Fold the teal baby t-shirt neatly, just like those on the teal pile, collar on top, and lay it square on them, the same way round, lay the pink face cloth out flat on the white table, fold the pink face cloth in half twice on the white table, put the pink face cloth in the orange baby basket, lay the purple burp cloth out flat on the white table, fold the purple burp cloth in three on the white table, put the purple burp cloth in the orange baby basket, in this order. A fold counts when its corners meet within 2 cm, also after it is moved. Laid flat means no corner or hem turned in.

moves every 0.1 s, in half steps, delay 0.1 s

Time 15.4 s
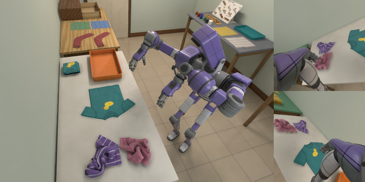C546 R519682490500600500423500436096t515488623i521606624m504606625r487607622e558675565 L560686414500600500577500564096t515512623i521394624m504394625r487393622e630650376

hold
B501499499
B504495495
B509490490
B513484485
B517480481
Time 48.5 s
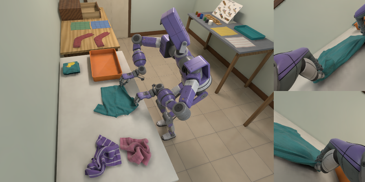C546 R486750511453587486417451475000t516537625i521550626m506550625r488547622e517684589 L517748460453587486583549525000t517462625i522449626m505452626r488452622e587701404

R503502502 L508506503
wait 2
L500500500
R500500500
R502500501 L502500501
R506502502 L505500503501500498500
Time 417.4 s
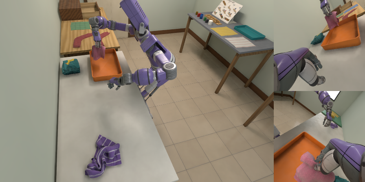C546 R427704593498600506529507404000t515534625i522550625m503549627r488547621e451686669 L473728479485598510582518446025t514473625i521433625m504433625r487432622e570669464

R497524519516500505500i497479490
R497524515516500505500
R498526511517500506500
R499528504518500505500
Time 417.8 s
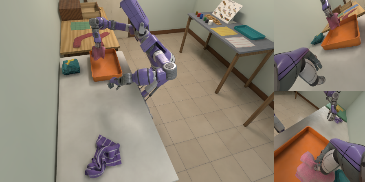C546 R426709597495598517528518406000t515534625i521549625m503549627r488547621e452686670 L473728479485598510582518446025t514473625i521433625m504433625r487432622e570669464

R503528499518500505500
R505532496520500506500
R504534493522500507500
R504534491522500507500
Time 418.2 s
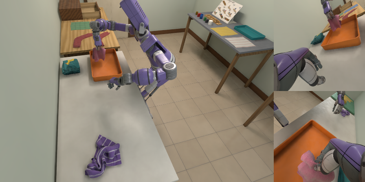C546 R427715598491595530527532409000t515534625i521549625m503549626r488547621e451686667 L473728479485598510582518446025t514473625i521433625m504433625r487432622e570669464

R504530491518500505500
R505526489512500503500
R505522484508500503500
R508516477
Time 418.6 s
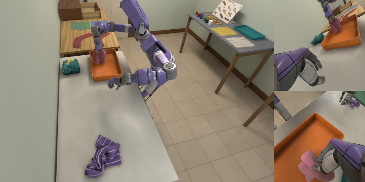C546 R427721597488590542525544414000t515533625i521549625m503549626r488547621e448687662 L473728479485598510582518446025t514473625i521433625m504433625r487432622e570669464

R510514470503500502500
R510512466e490502475
R510512466e490500472
R509512468e492502476
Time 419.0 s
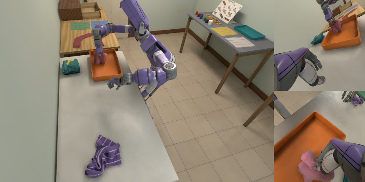C546 R429725591486588545525547415000t515533625i521549625m503549626r488547621e446689657 L473728479485598510582518446025t514473625i521433625m504433625r487432622e570669464

R507512471500500500500
R509512472
R509512472
R509510472
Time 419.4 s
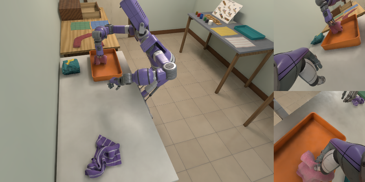C546 R431727585487588545525547415000t515533625i521549625m503549626r488547621e445689652 L473728479485598510582518446025t514473625i521433625m504433625r487432622e570669464

R506508476
R505506482
R503504488
hold
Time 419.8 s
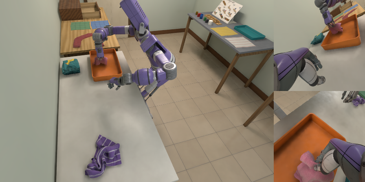C546 R432729580487588545525547415000t515533625i521549625m503549626r488547621e444690648 L473728479485598510582518446025t514473625i521433625m504433625r487432622e570669464

hold
hold
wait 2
R502502497
R504504493
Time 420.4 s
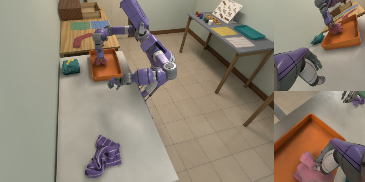C546 R432729579487588545525547415000t515533625i521549625m503549626r488547621e444691647 L473728479485598510582518446025t514473625i521433625m504433625r487432622e570669464

R505508489
R506510487
R506512483
R509514479
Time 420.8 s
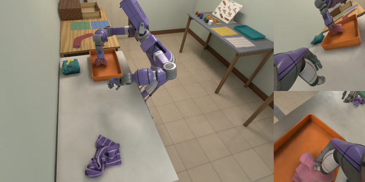C546 R433731577487588545525547415000t515533625i521549625m503549626r488547621e444691646 L473728479485598510582518446025t514473625i521433625m504433625r487432622e570669464

R510516478
R509514479
R509514479
R507516478
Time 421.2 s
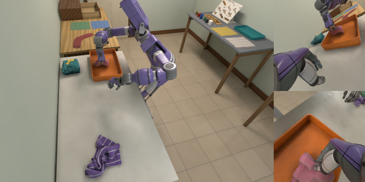C546 R435734572487588545525547415000t515533625i521549625m503549626r488547621e443693642 L473728479485598510582518446025t514473625i521433625m504433625r487432622e570669464

R507516478
R509516479
R508516481
R508518481
